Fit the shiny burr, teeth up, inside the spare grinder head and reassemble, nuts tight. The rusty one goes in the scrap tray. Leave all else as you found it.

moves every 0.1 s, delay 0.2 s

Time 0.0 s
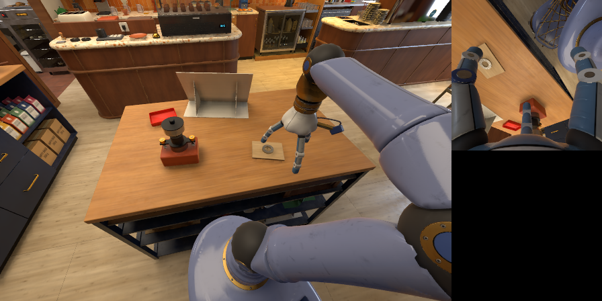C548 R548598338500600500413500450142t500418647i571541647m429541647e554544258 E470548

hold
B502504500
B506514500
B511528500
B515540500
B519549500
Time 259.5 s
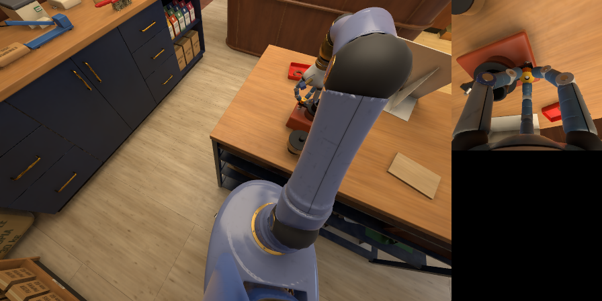C562 R579624374500600500504500600019t500483646i515509646m485509646e547541302 E508562

R501500500500533500500
Ri483492491m514489492
hold
R500500499
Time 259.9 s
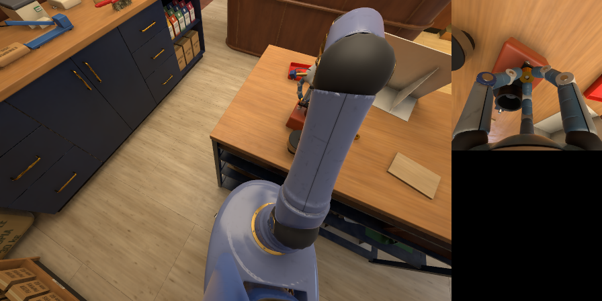C562 R579624374500600500550500587019t500483646i516508646m486509645e544542303 E508562

Rt500509496i487494494m510492494
R500500499500497500500t500503499i496498498m504497498
R500500499500494500500t500499500i501500500m500501500
R500500500500486500500t500498500i501500500m499500500
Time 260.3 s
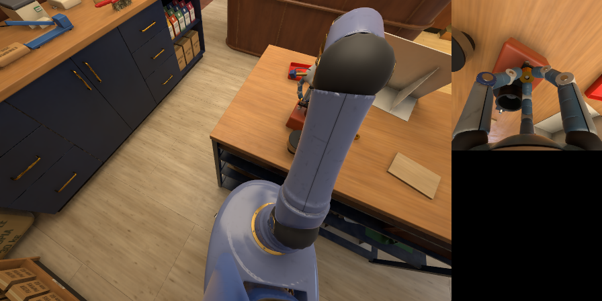C562 R579624374500600500550500587019t500483646i516509646m485509646e544542303 E508562

R500500500500477500500t500498500i501500500m499501500
R500500500500464500500t500498500i502500500m498501500
R500500500500453500500t500498500
R500500500501448500500i501500499m499501499
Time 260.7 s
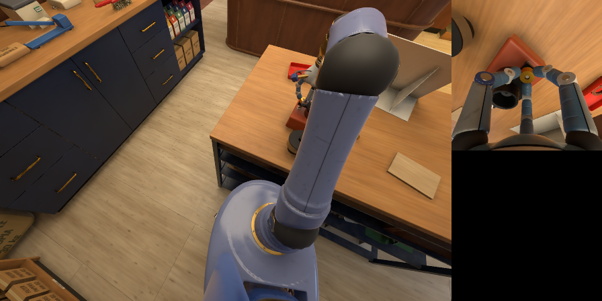C562 R579624374500600500526500597024t500480646i518510647m484510646e545542303 E508562

R499499500501448500500
R500499500500447500500t500499500i501501500m499500500
R500500500500447500500m498500501
R500500500500448500500t500499500
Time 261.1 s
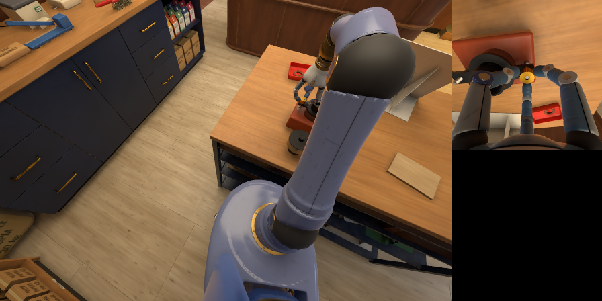C562 R579624374500600500443500582027t500478646i519510646m482511645e549541301 E508562

R499499500500448500500
R499500500500448500500
R500500500500447500500
R500499500500448500500i500501500
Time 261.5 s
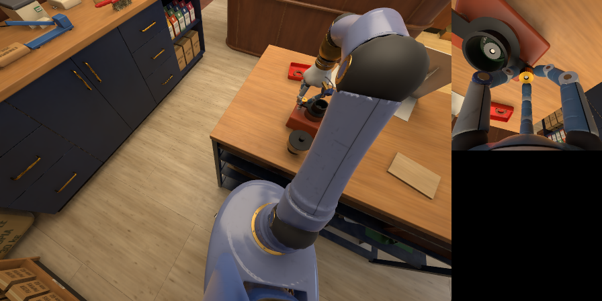C562 R578624374500600500404500529029t500478646i520511646m481511646e552541300 E508562

R500500500501448500500
R500500500501447500500
R500499500500451500500e504500498
R500500500500469500500
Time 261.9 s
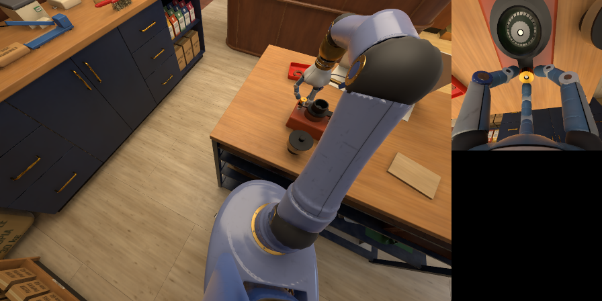C562 R578624374500600500412500453029t500477646i519511646m481511646e555541299 E508562

R499500500
hold
hold
R500500500500502500500t500502500i498498500m502499500
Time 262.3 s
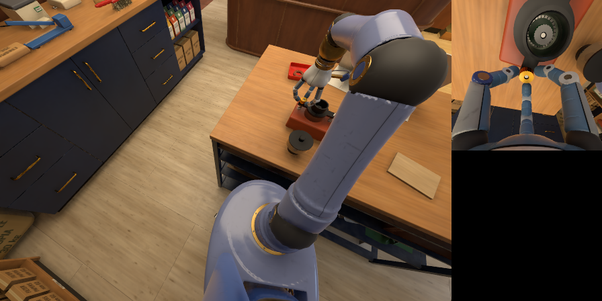C562 R578624374500600500435500424029t500477646i519512646m481511646e556541299 E508562

R500500500500503500500t500504500i496497500m504498500
R500500500500503500500t500504500
R500500500500504500500t500504500i496498500m504498500
R500500500500507500500t500501500i498499500m501500500
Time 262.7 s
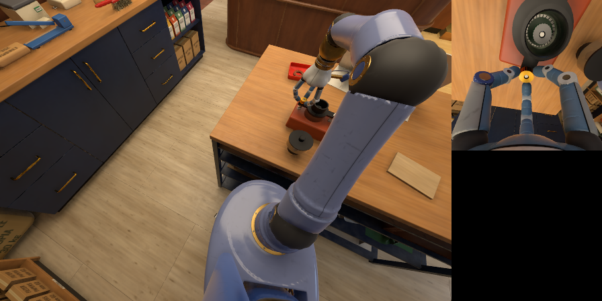C562 R578624374500600500433500426024t500480646i517510647m483510646e556541299 E508562

R501500500500513500500t500505497i492496496m506496497
R501500499500529500500t500510495i486492492m512493493
R501500499500545500500t500513494i483491490m515490491
R500500500499553500500
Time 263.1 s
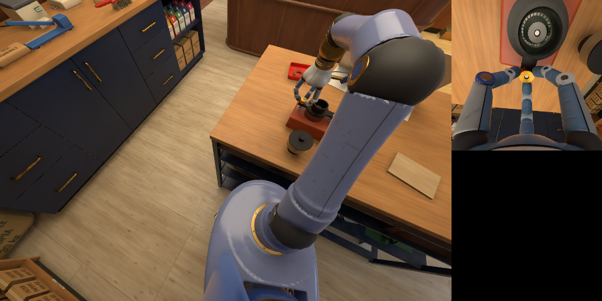C562 R578624374500600500422500438021t500481646i516509647m485509646e556541299 E508562

R501499500499554500500i485491492
R501499499500554500500
R501499499500554500500
R501499499500555500500
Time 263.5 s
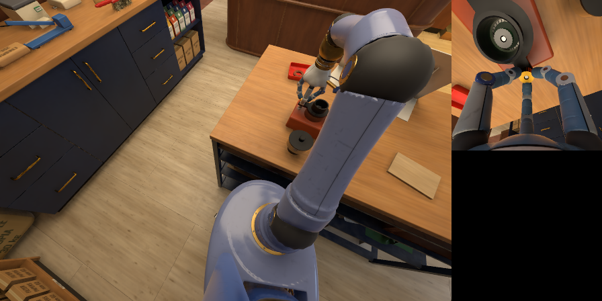C562 R579625374500600500402500519020t500482646i515509646m485509646e552541300 E508562

R501499499499555500500
R501499499499555500500
R501499499500554500500
R501499499500554500500
